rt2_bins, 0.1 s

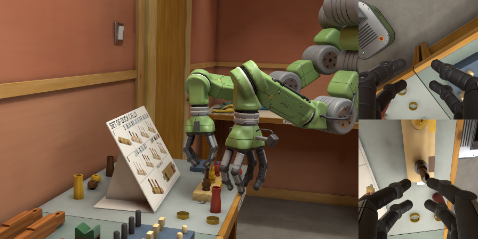R 496 112 944, -8 8 -99, -100 3 9, 22, tips 19 -17 147, 18 20 149, -18 17 147, -18 -17 147. L 321 440 982, 0 0 -100, 57 82 0, 36, tips 18 26 146, 18 -26 147, -18 -26 147, -18 26 147. Base. Camera 205 1490 1301, 26 -95 -15, -96 -26 3

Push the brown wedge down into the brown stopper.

0 127 128 128 127 126 113 216 128 128 128 128 128 128 128 128 128 128 128 128 128 128 128 128 128 128 183 128 128 128 128 128 128 128 128 128 128 128 128 128 128 128
